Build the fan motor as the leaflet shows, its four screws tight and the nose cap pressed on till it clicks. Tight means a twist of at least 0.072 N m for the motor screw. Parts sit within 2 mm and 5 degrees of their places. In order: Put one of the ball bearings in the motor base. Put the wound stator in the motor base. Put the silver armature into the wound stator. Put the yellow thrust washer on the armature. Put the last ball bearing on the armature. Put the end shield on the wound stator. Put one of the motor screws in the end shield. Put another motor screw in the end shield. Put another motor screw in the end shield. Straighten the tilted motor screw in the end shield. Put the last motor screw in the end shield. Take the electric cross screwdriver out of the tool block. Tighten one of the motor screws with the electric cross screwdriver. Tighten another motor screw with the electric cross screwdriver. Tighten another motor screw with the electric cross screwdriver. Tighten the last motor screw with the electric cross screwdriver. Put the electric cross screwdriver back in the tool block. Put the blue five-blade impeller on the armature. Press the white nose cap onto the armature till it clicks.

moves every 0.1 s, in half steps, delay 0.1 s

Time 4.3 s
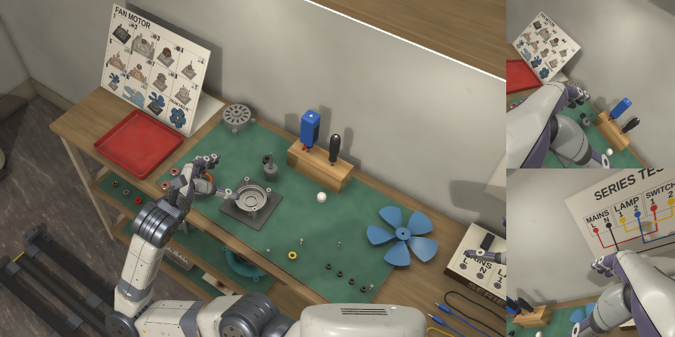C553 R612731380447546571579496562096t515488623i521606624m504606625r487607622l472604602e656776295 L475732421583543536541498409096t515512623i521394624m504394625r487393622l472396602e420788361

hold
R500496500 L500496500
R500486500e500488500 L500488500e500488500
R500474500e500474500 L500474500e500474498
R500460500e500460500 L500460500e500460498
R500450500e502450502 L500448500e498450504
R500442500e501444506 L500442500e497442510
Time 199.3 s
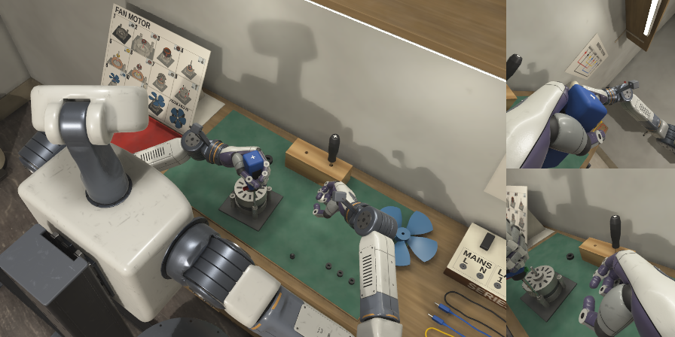C553 R530774430432571520528499596004t517533606i518561608m506543574r490540566l478539559e546743316 L496757435541507409410520461000t519468625i518451617m505465611r490460613l473447608e377780453

hold
hold
hold
hold
L500516504
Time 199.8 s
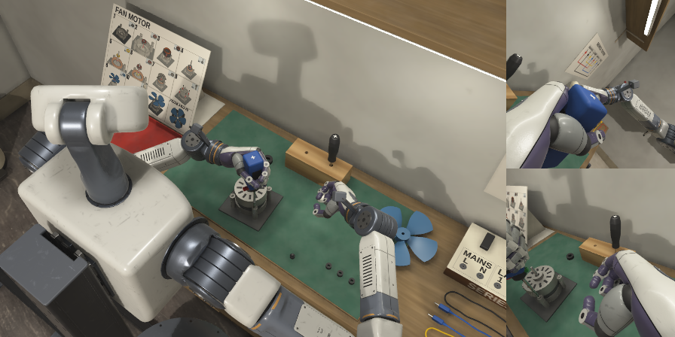C553 R530774430432571520528499596004t517533606i518561608m506543574r490540566l478539559e546743315 L496757435540507409410520461000t519468625i518451617m505465611r490460613l473447608e377780453

hold
hold
hold
hold
L500514502
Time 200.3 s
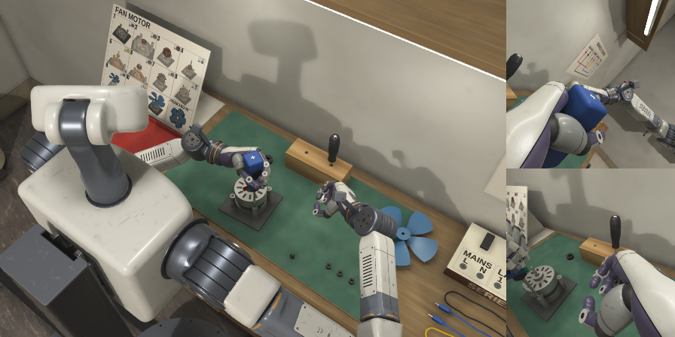C553 R530774430432571520528499596004t517533606i518561608m506543574r490540566l478539559e546742315 L496757435540507409410520461000t519468625i518451617m505465611r490460613l473447608e377780452

hold
L500514502
hold
L500514502
hold
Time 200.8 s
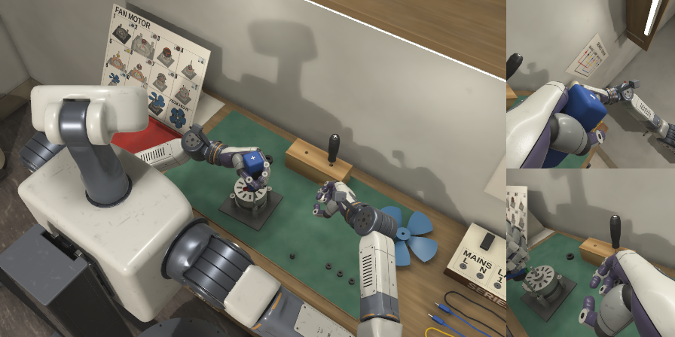C553 R530774430432571520528499596004t517533606i518561608m506543574r490540566l478539559e546742315 L496757435541507409410520461000t519468625i518451617m505465611r490460613l473447608e377780452

L500514502
hold
hold
hold
L500514502
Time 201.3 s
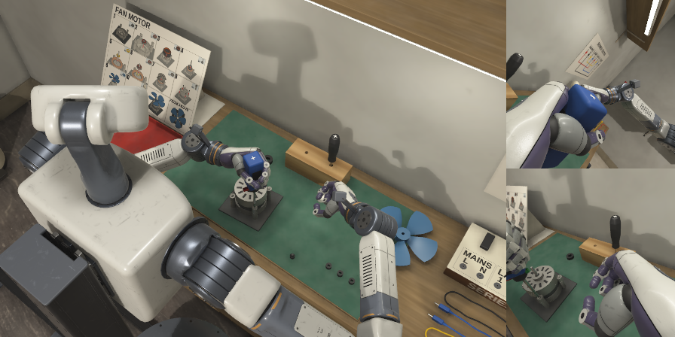C553 R530774430432571520528499596004t517533606i518561608m506543574r490540566l478539559e546742316 L496758435541506409410520461000t519468625i518451617m505465611r490460613l473447608e377780452

hold
hold
hold
hold
hold
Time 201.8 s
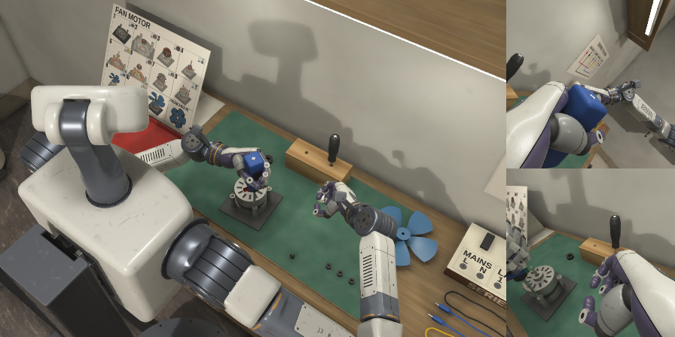C553 R530774430432571520528499596004t517533606i518561608m506543574r490540566l478539559e546742315 L496758435542507409410520460000t519468625i518451617m505465611r490460613l473447608e377780452

hold
hold
hold
hold
hold
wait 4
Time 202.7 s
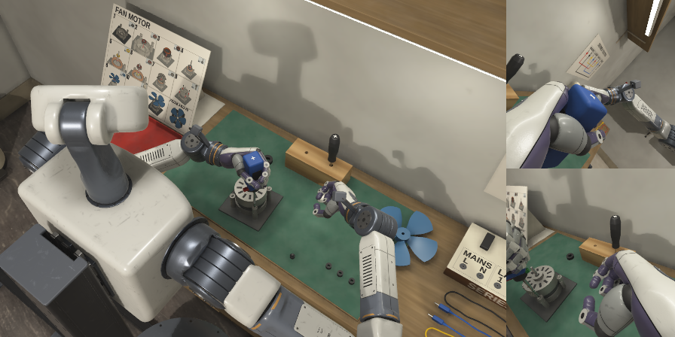C553 R530774430432571520528499596004t517533606i518561608m506543574r490540566l478539559e546742316 L496758435542507409411520460000t519468625i518451617m505465611r490460613l473447608e376780452

hold
hold
L500508502498500502500
L500504502498498502500
L502502502498496502500
L502500502498494502500
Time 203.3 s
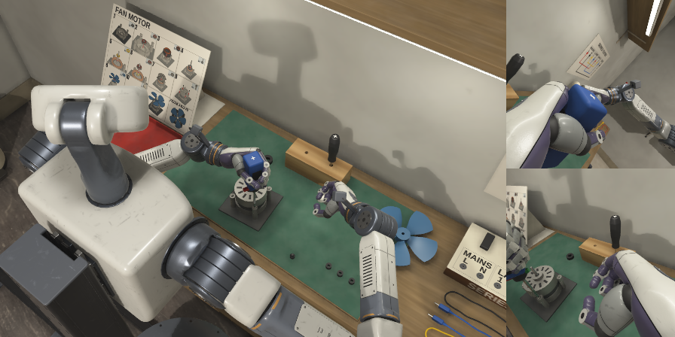C553 R530774430432571520528499596004t517533606i518561608m506543574r490540566l478539559e546743315 L496758435542507410411520460000t519468625i518451617m505465611r490460613l473447608e376780452

L500498502498494500500
L500498500500496500500
L500494500
L500490500
L498476500
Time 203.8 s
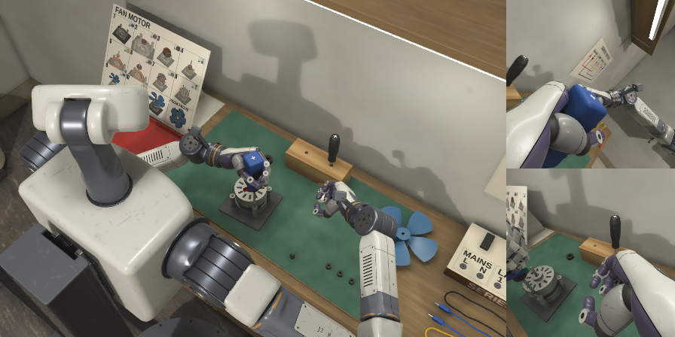C553 R530774430432571520528500596004t517533606i518561608m506543574r490540566l478539559e546742315 L496757436545506411412519456000t518468625i518451617m505465611r490460613l473447608e375780451

L496462502
L477456512500502500500
L456462526502504500500
L437480537502506500500
L431496538502508500500
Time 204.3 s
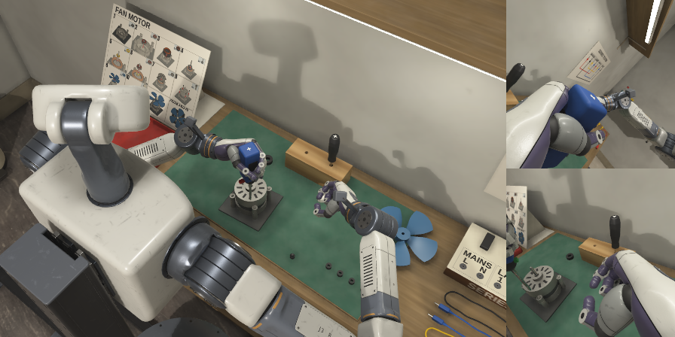C553 R530774430432571520528500596004t517533606i518561608m506543574r490540566l478539559e546742315 L492749438544506411412519457000t518468625i518451617m505465611r490460613l473447608e372778455

L439506533
L456506524502506498500
L477514512
L492522505
L500524500
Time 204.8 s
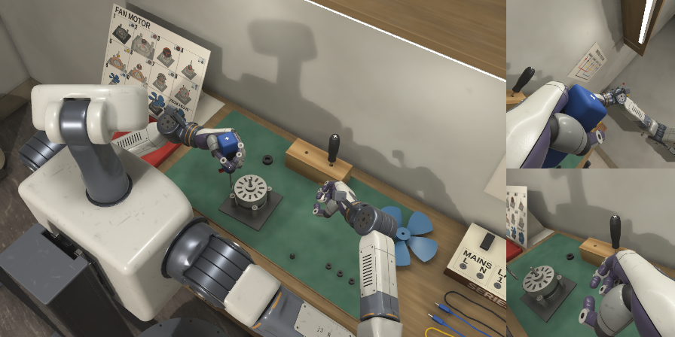C553 R530774430432571520528500596004t517533606i518561608m506543574r490540566l478539559e546742315 L479750445540507409410521462000t518468625i518451617m505465611r490460613l473447608e363775455

L500520500
L500514500
hold
hold
hold
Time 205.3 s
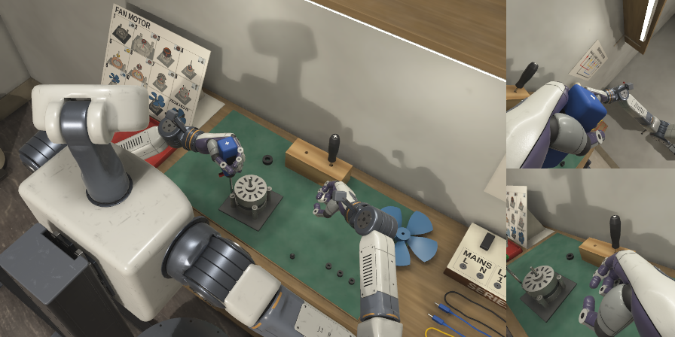C553 R530774430432571520528500596004t517533606i518561608m506543574r490540566l478539559e546742315 L479755445540506409410521462000t518468625i518451617m505465611r490460613l473447608e363776453

L500502500
L500506500
L500508500
L500508500
L500510500
L500512500
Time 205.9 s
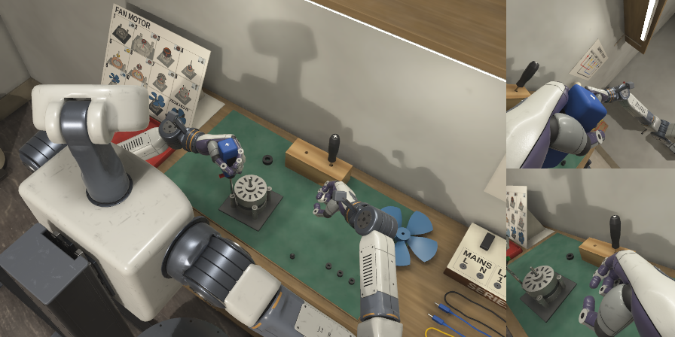C553 R530774430432571520528500596004t517533606i518561608m506543574r490540566l478539559e546742316 L480756445540506409410521462000t518468625i518451617m505465611r490460613l473447608e363777452

L500512500
L500514500500500502500
L500514502
L500516502
hold
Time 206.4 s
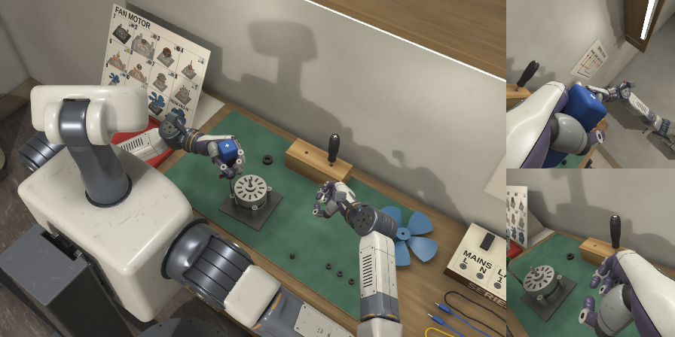C553 R530774430432571520528499596004t517533606i518561608m506543574r490540566l478539559e546742316 L479756445540507409410521462000t519468625i518451617m504465611r490460613l473447608e363777452

hold
hold
hold
L500516504
hold
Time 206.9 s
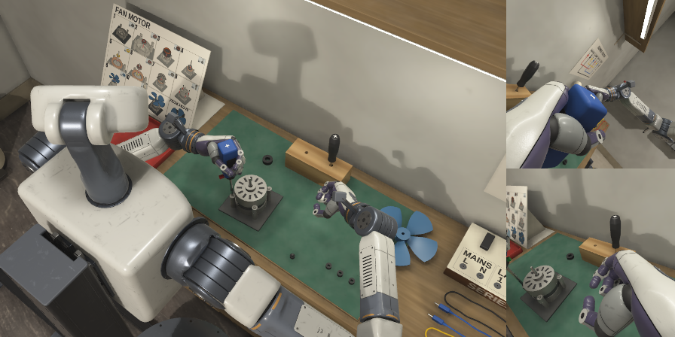C553 R530774430432571520528499596004t517533606i518561608m506543574r490540566l478539559e546743316 L479757445540508409410521462000t519468625i518451617m504465611r490460613l473447608e363777452

hold
hold
hold
L500516502
hold
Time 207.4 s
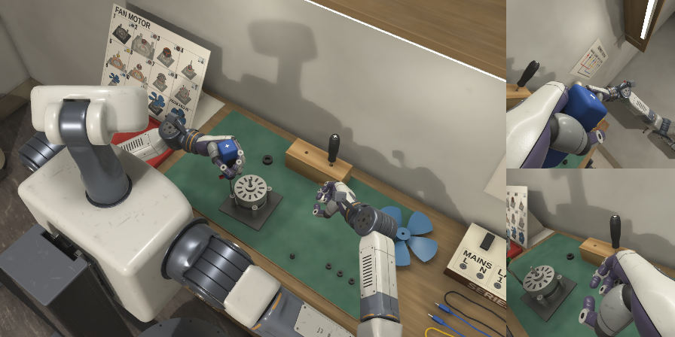C553 R530774430432571520528499596004t517533606i518561608m506543574r490540566l478539559e546743315 L479757445540508409410521462000t519468625i518451617m504465611r490460613l473447608e363777452

hold
hold
hold
hold
hold
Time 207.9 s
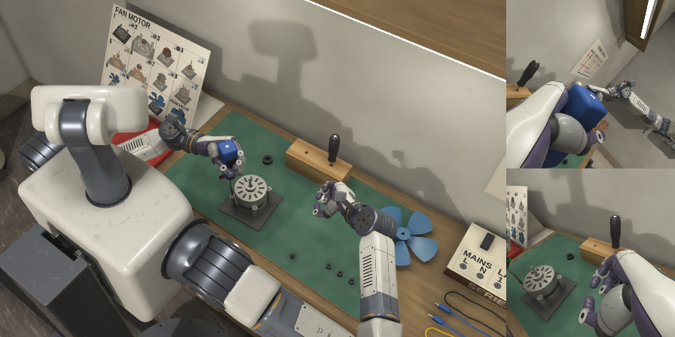C553 R530774430432571520528499596004t517533606i518561608m506543574r490540566l478539559e546742315 L479757445540508409410521462000t519468625i518451617m504465611r490460613l473447608e363777452

hold
L500514504
hold
L500514502
L500514502
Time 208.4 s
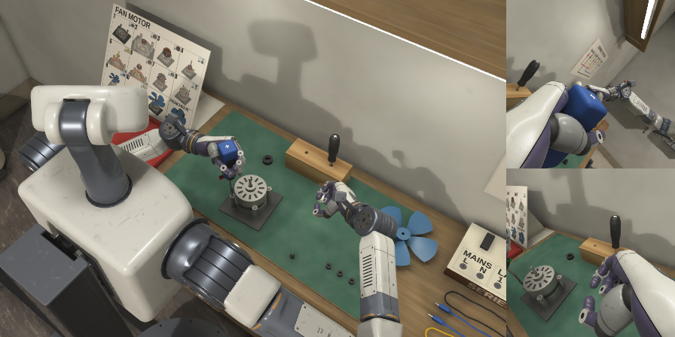C553 R530774430432571520528499596004t517533606i518561608m506543574r490540566l478539559e546742315 L479757445540508409410521462000t519468625i518451617m504465611r490460613l473447608e363777452

hold
hold
hold
L500514502
hold
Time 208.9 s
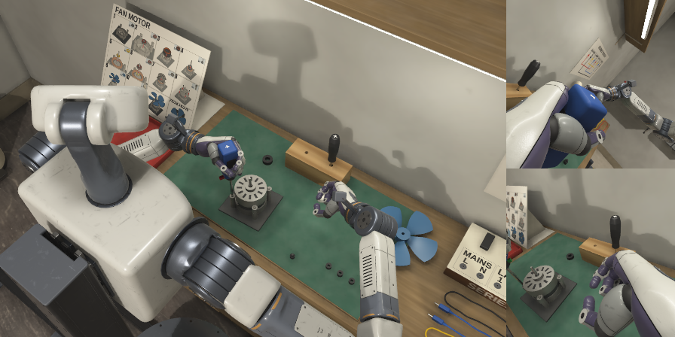C553 R530774430432571520528499596004t517533606i518561608m506543574r490540566l478539559e546742315 L479758445541508409410521462000t519468625i518451617m504465611r490460613l473447608e363777452

hold
hold
hold
hold
hold
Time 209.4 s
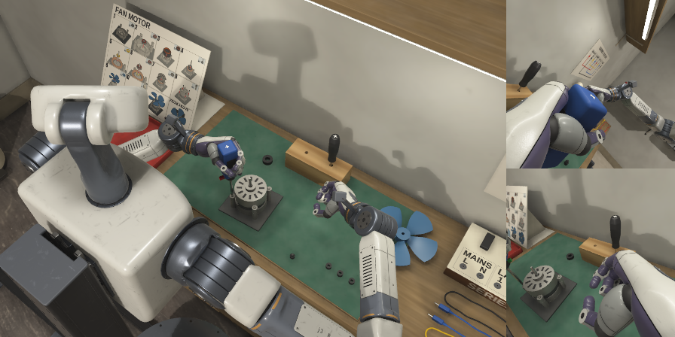C553 R530774430432571520528499596004t517533606i518561608m506543574r490540566l478539559e546742316 L479758445542508410411522461000t519468625i518451617m504465611r490460613l473447608e363777451

hold
hold
hold
hold
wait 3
L500508502496500502500
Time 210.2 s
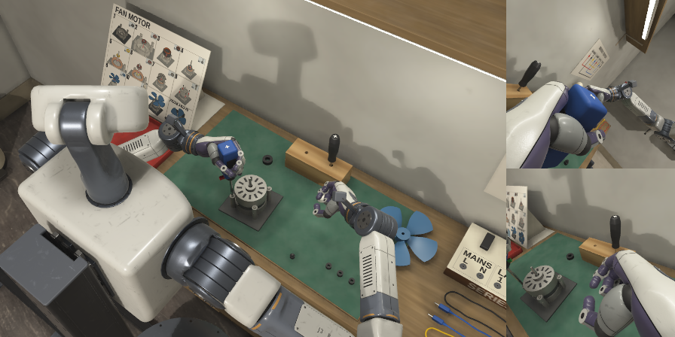C553 R530774430432571520528499596004t517533606i518561608m506543574r490540566l478539559e546742315 L479758445541508409410521461000t519468625i518451617m504465611r490460613l473447608e363777451

L502504502496498502500
L502502502498494502500
L502500502498492502500
hold
L500498500498496500500
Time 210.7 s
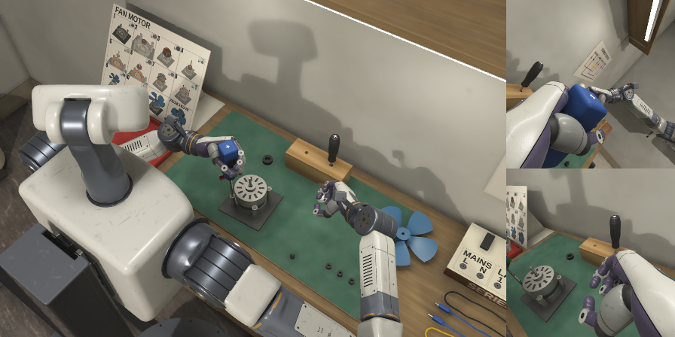C553 R530774430432571520528500596004t517533606i518561608m506543574r490540566l478539559e546743315 L480758445544507411412521458000t519468625i518451617m504465611r490460613l473447608e362777450

L500496500
L500490500
L500474500e497490518
L502462502e500486528
L512456521502502500500e519486540
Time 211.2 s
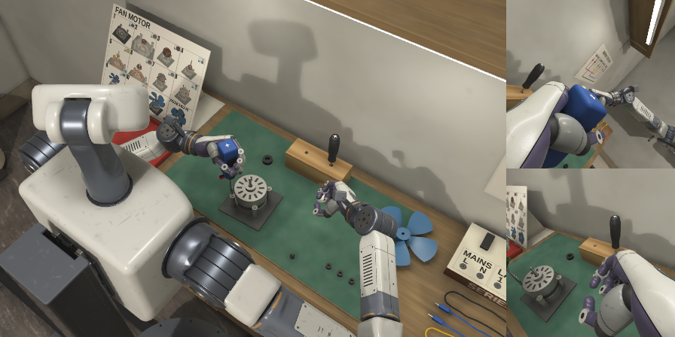C553 R530774430432571520528500596004t517533606i518561608m506543574r490540566l478539559e546742315 L480756445546506411412520456000t518468625i518451617m504465611r490460613l473447608e361777451

L526462544502506500500e540488547
L539478563502508500500e558490547
L543496568e561492539
L535504557500504500500
L525506542500504500500
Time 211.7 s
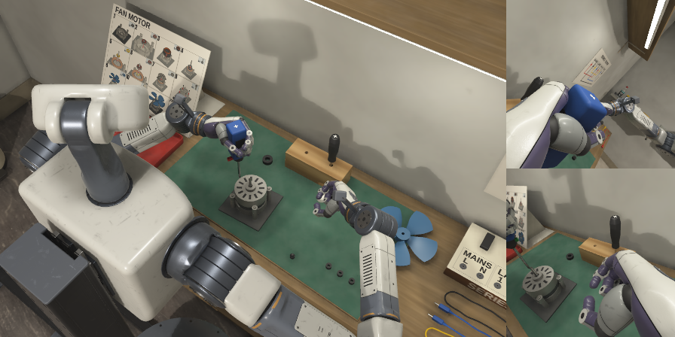C553 R530774431432571520528500596004t517533606i518561608m506543574r490540566l478539559e546742316 L486749456542507410411521460000t518468625i518451617m504465611r490460613l473447608e371774460

L514512523
L505522508
L500526500
L500522498
L500512500
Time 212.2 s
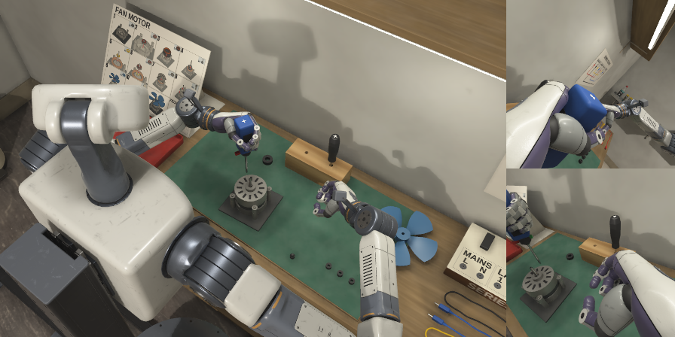C553 R530774430432571520528500596004t517533606i518561608m506543574r490540566l478539559e546742316 L490753461540506409410521462000t518468625i518451617m504465611r490460613l473447608e377775462

L500506500
hold
hold
hold
L498500498
L496504498
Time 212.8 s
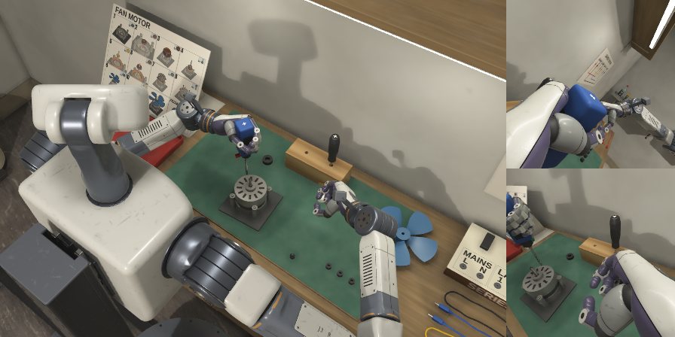C553 R530774430432571520528500596004t517533606i518561608m506543574r490540566l478539559e546742315 L490755461541506409410521461000t518468625i518451617m504465611r490460613l473447608e377775461

L496506498
L498508500
L500510500
L500510500
L500512500
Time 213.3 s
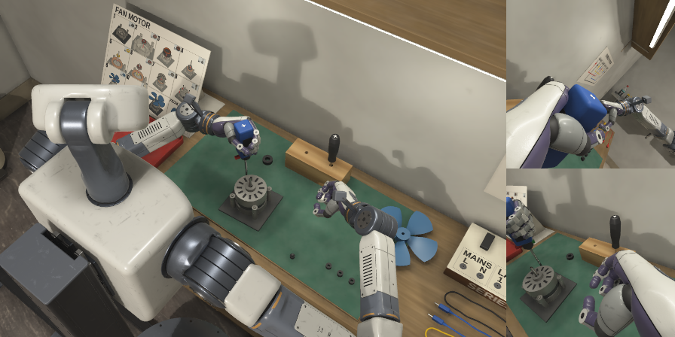C553 R530774430432571520528500596004t517533606i518561608m506543574r490540566l478539559e546742315 L489756461541506409410521461000t518468625i518451617m504465611r490460613l473447608e376776460

L500514500502500502500
hold
L500514502
hold
hold
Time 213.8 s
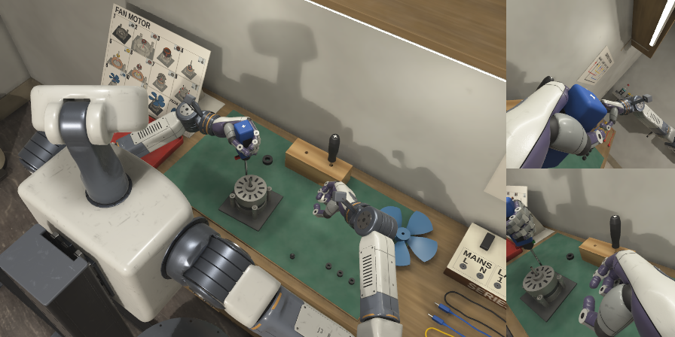C553 R530774430432571520528499596004t517533606i518561608m506543574r490540566l478539559e546742315 L489757461541508409410522462000t519468625i518451617m504465611r490460613l473447608e377775460

hold
L500514502
hold
L500516502
hold
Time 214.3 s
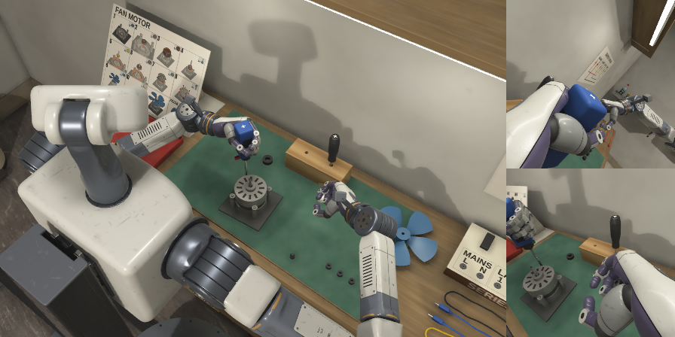C553 R530774430432571520528499596004t517533606i518561608m506543574r490540566l478539559e546742316 L489757461541508409410522462000t519468625i518451617m504465611r490460613l473447608e376776460

hold
hold
hold
L500514504
hold
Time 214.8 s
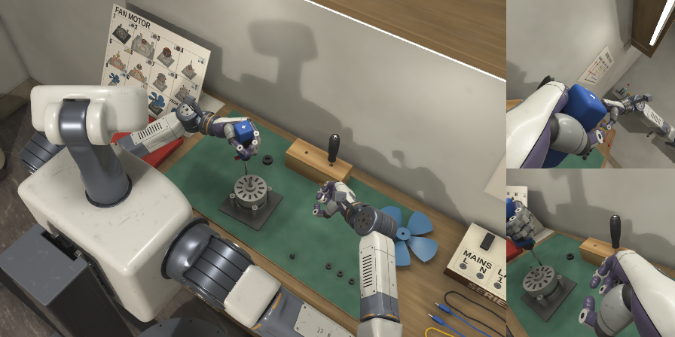C553 R530774430432571520528499596004t517533606i518561608m506543574r490540566l478539559e546742316 L489757461541508409410522462000t519468625i518451617m504465611r490460613l473447608e376776460

hold
hold
L500514502
hold
L500514502
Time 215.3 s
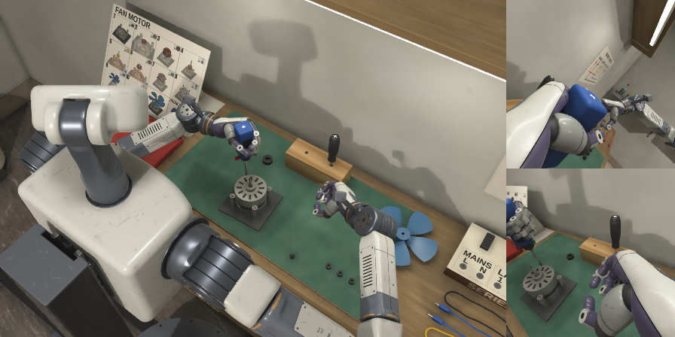C553 R530774430432571520528499596004t517533606i518561608m506543574r490540566l478539559e546742316 L489757461541508409410522462000t519468625i518451617m504465611r490460613l473447608e377776460

hold
L500514504
hold
hold
L500514502
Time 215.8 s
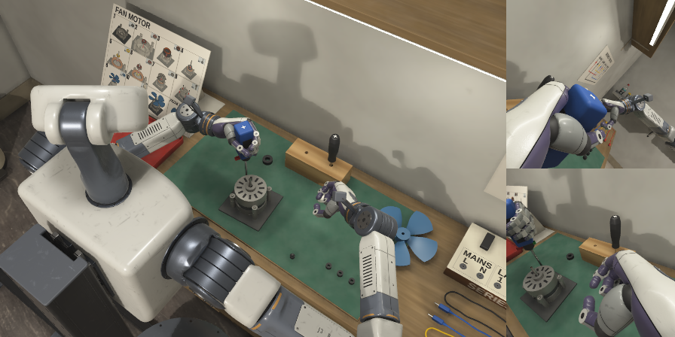C553 R530774430432571520528499596004t517533606i518561608m506543574r490540566l478539559e546742315 L489757461541508409410522462000t519468625i518451617m504465611r490460613l473447608e377776460

hold
hold
hold
hold
hold
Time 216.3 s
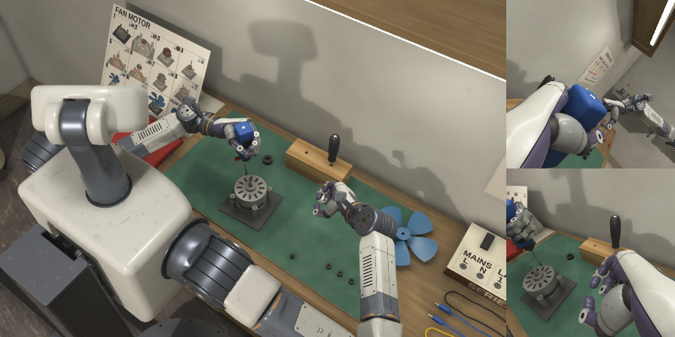C553 R530774430432571520528499596004t517533606i518561608m506543574r490540566l478539559e546742315 L489758461541508409410522462000t519468625i518451617m504465611r490460613l473447608e377776460

hold
hold
L500512502
hold
hold
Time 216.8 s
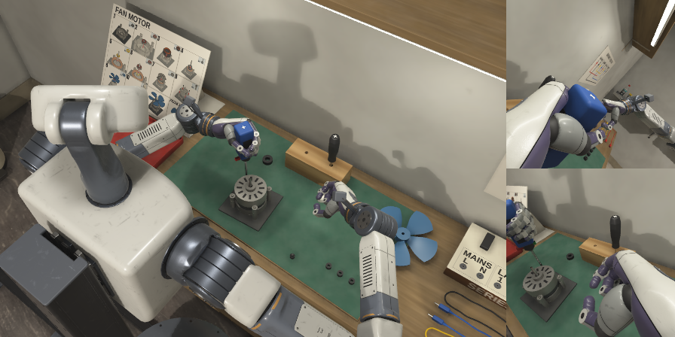C553 R530774430432571520528499596004t517533606i518561608m506543574r490540566l478539559e546742316 L490758461542508409411522461000t519468625i518451617m504465611r490460613l473447608e376776459

hold
hold
hold
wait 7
L500508502498502502500
L500504502498500502500
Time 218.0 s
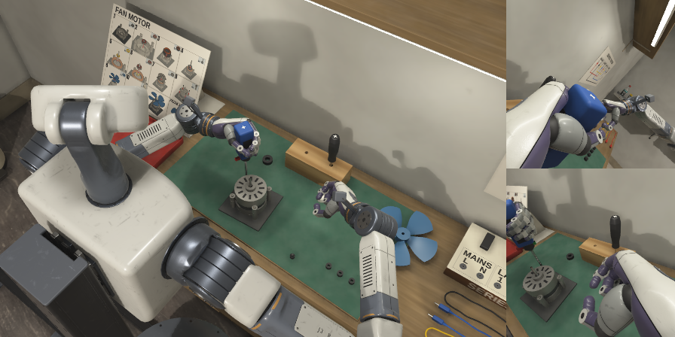C553 R530774430432571520528499596004t517533606i518561608m506543574r490540566l478539559e546742315 L490758461542508410411522460000t519468625i518451617m504465611r490460613l473447608e376776459

L500502502498496502500
L502500502498494502500
L500498502
R500500500 L500498502500496502500
L500494500
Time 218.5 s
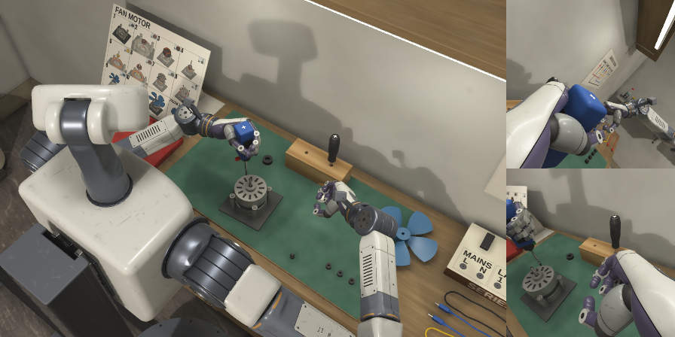C553 R530774430432571520528500596004t517533606i518561608m506543574r490540566l478539559e546742315 L490758461545507411412521457000t519468625i518451617m504465611r490460613l473447608e375776458

L500488500
L498472500
L502454500500498500500
L512430505500494500500
L527418512500488500500e511476541
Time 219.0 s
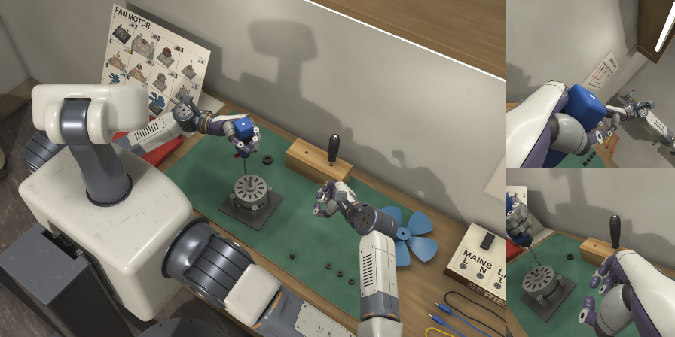C553 R530774430432571520528500596004t517533606i518561608m506543574r490540566l478539559e546742316 L490753462547507412413520456000t518468625i518451617m504465611r490460613l473447608e374775460

L550418524502482500500e530470551
L571432534502480500500e552472548
L589452543502480500500e571476540
L599472546500480500500e580480529
L602494549500480500500e583484517
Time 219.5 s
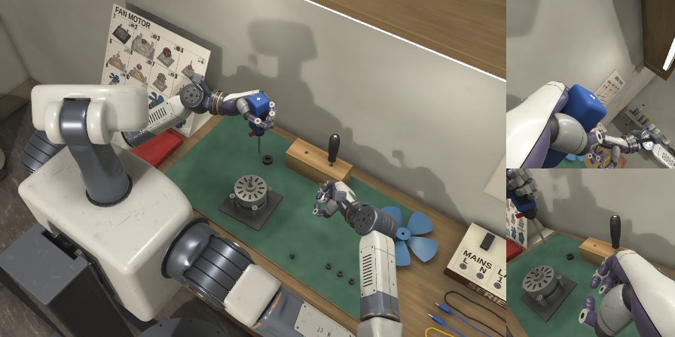C553 R530774430432571520528500596004t517533606i518561608m506543574r490540566l478539559e546743316 L504736468558507418419521445000t518468625i518451617m504465611r490460613l473447608e384769470

L602510549500480500500
L599528546502478502500
L593544544502478502500
L579560537502480502500
L564568529500482502500
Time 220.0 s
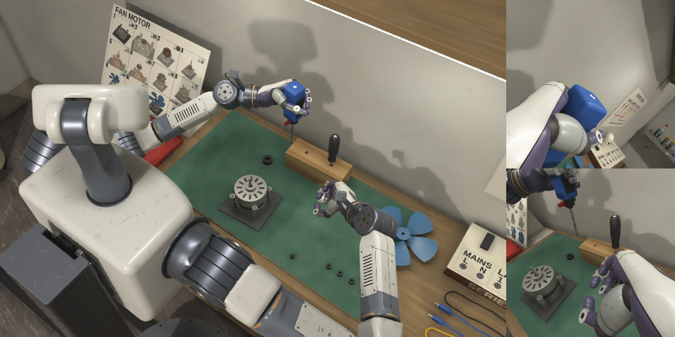C553 R530774430432571520528500596004t517533606i518561608m506543574r490540566l478539559e546742316 L528739480570507429429521433000t518468625i518451617m504465611r490460613l473447608e404767471

L545564520500484500500
L527552510500488500500
L512532505
L504514502502496502500
hold
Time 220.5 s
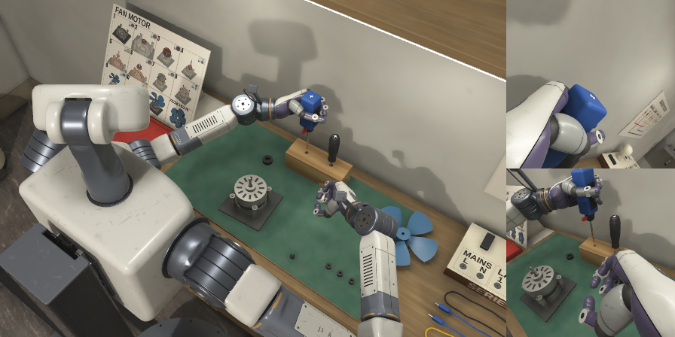C553 R530774430432571520528500596004t517533606i518561608m506543574r490540566l478539559e546742316 L538752485577506436437521425000t518468625i518451617m504465611r490460613l473447608e413770463

hold
hold
L500506498
L500514498
L500518498
